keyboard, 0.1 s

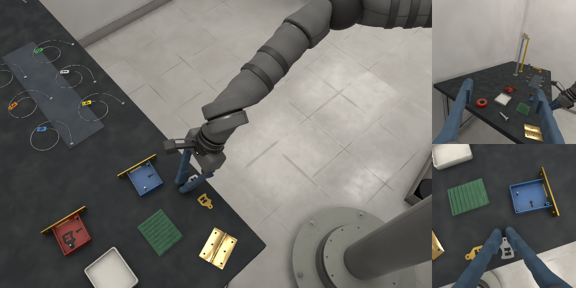R -77 782 322, -39 89 -23, -52 -1 85, 8. L 70 525 -46, -93 7 36, 36 1 93, 124. Camera 799, 0 87 49, 100 0 0

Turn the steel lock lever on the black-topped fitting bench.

R> d3 w1 q3
